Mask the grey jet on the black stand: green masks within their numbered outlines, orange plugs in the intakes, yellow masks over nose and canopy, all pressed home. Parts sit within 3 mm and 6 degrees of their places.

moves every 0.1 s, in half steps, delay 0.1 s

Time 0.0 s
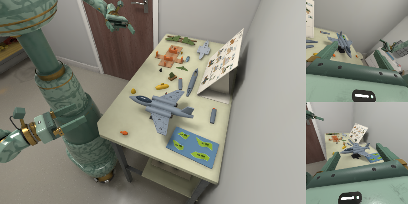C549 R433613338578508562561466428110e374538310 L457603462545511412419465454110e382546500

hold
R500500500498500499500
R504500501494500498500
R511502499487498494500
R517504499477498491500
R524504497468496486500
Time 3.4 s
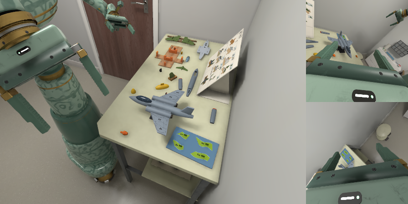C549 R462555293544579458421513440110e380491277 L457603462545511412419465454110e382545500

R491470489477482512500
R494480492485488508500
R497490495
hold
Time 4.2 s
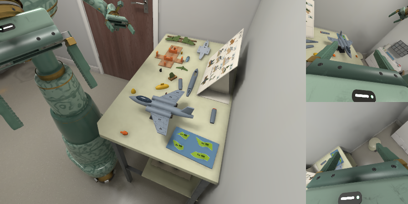C549 R461551292544577453427500432110e381489277 L457603462546511412419465453110e382545501

B514513521
B519518529
B523521536
B527524541
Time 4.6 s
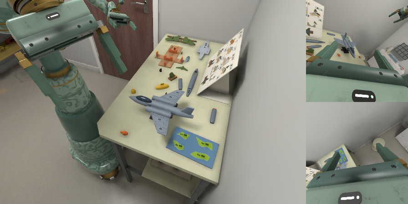C549 R480551306548577457433500426110e400489284 L461603476553511416423465447110e383545508

B528526544
B528527544
R499498502 B528526543
B526523539
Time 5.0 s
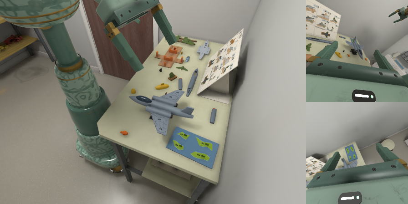C549 R509551336553577464445500417110e430489300 L466603501565511425432465436110e384545519

B522520534
B517516527
B512511519
B507506510
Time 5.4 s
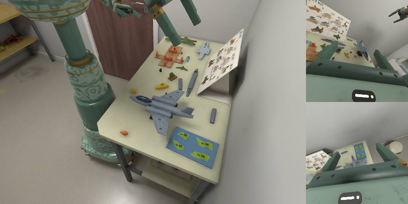C549 R522551353556577468451500413110e448489312 L466603514570511430437465431110e383545527

hold
hold
hold
hold
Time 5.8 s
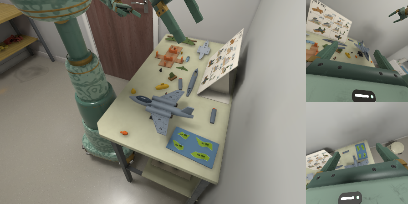C549 R522551352556577469451500413110e449489313 L466603513570511430437465431110e383545527

hold
hold
hold
R498502499
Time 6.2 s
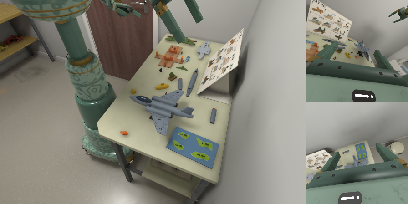C549 R522551353556577468451500413110e449489313 L466603514570511430437465431110e383545527

R498506499
R500508500e500512500 L500498500e489508501
R502510501e498516499 Le483514501
R499512502e498516499 Le483514501
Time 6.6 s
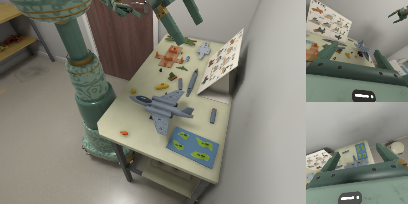C549 R522553352556577469451500413110e449491313 L466603513570512430437465431110e381547527

R498514499e500516500 Le484514500
R498518499e500520500 Le483516501
R500520500e500524500 Le483518501
R500522500e500526500 Le480520502
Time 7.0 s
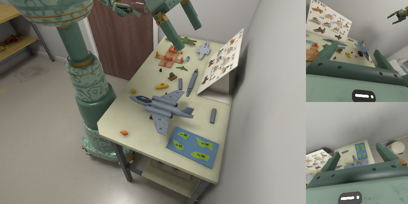C549 R522557352556577469451500413110e449496313 L466603513570511430437465431110e378550528

R500526500e500526500 Le480522502
R500526500e500528500 Le479524503
R500528500e500532500 Le479524503
R500532500e500534500 Le479526503
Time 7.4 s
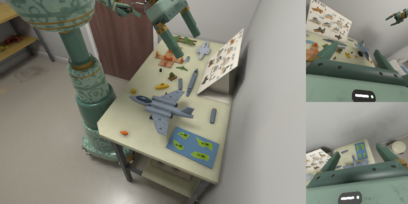C549 R522564352556577469451500413110e449502313 L466603513570512430437465431110e373555528

R500534500e500536500 L500498500e479528503
R500534500e500538500 Le479530503
R499536502e500538500 Le480530504
R497538500e500540500 Le480530504
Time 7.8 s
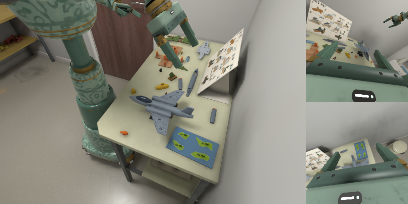C549 R522572352556577469451500413110e449510313 L466603513570512430437465431110e368562529

R498540499e500542500 L499498502e479530506
R500542500e500542500 Le482532506
R500542500e500542500 Le482532506
R500544500e500544500 Le484532507
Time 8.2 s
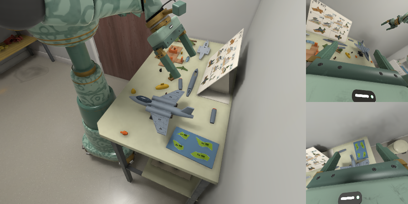C549 R522581352556577469451500413110e449519313 L466603513570512430437465431110e364569530

R500544500e500544500 Le486532507
R500544500e500544500 Le486532507
R500546500e500544500 L500498500e486532507
R500544500e500542500 Le488532508
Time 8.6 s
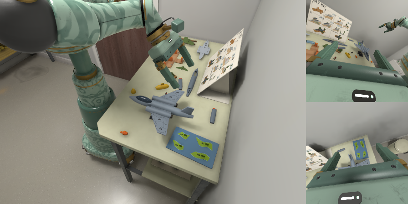C549 R522592352556577469451500413110e449529313 L466603513570512430437465431110e361576532

R500542500e500542500 Le489532507
R500542500e500542500 Le491532508
R497542500e500542500 Le491532508
R497538500e501540498 Le492532509
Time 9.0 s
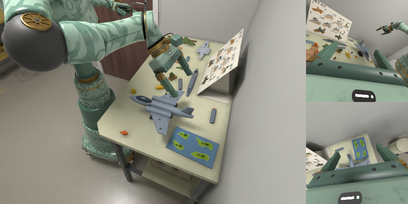C549 R522601352556577469451500413110e449538313 L466603513570512430437465431110e359583534

R500540500e501540498 Le492532509
R500542500e503542500 Le494532508
R500542500e502540501 Le494532508
R500540500e501540498 Le495532509
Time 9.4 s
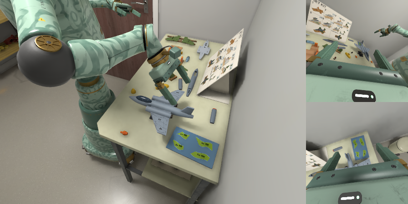C549 R522610352556577468451500413110e449547313 L466603513570512430437465431110e357590536

R500540500e501540498 Le497532510
R500538500e501540498 Le497532510
R500538500e501540498 Le497532510
R500540500e501540498 Le498532509
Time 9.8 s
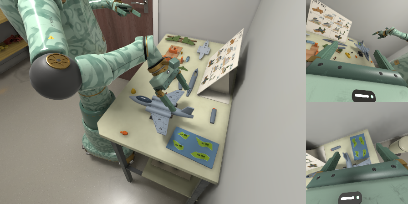C549 R522618352556577469451500413110e449556313 L466603513570512430437465431110e357596538

R500538500e503538500 Le499532510
R500536500e503536500 Le499532510
R500534500e501536498 Le499532510
R499532502e501534498 Le502532510
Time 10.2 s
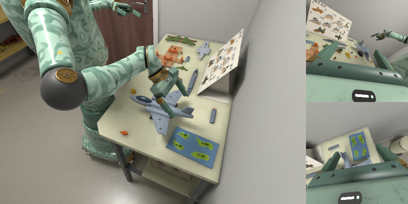C549 R522627352556577469451500413110e450564313 L466603513570512430437465431110e356603541

R499530502e501530498 Le501528508
R500528500e501526498 Le502524507
R498526499e501524498 Le502520507
R498524499e501522498 Le502520507
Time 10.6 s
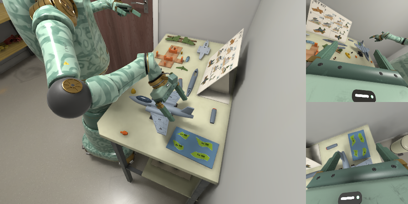C549 R522633352556577468451500413110e450570313 L466603513570512430437465431110e357609543

R500522500e503520500 Le502518504
R502518501e503520500 Le502516504
R500516500e500518500 L501500498
R499514502e500516500
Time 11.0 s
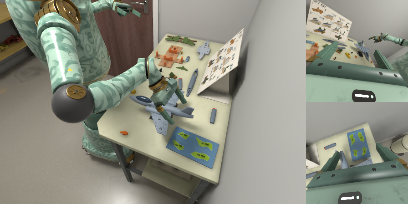C549 R522636352556577468451500413110e450574312 L466603513570512430437465431110e358612544

R499512502e503508500
R500510500e501506498
Re500506500
R498502499
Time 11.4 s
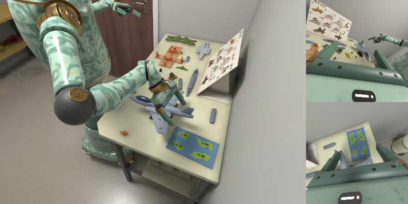C549 R522638352556577469451500413110e451576312 L466603513570512430437465431110e358614544

hold
hold
hold
R510514501503500503500
R520530501506498505460
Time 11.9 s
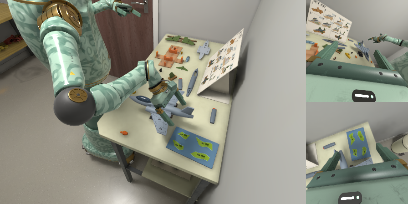C549 R522639352555577469451501413110e451577313 L466603513570512429437465431110e358614544

R529550503512498513460
R533568504520498522460
R530578507526496528470
R525580508531496529500
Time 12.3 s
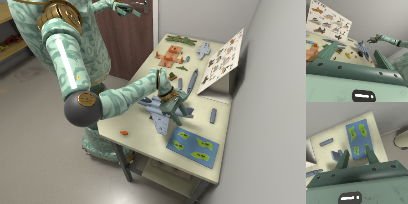C549 R529653353543588481452505412040e454584316 L466603513570512430437465431110e358614544

R518584507532496530500
R515586507531496529500
R512582508525496524500
R509574508517498517500
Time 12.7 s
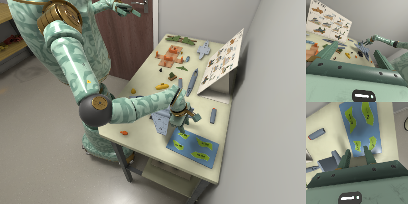C549 R532672355523597503452514413040e459593322 L466603513570512430437465431110e358614544

R506554505508498509500 L499500502
R506536502
R503518500
hold
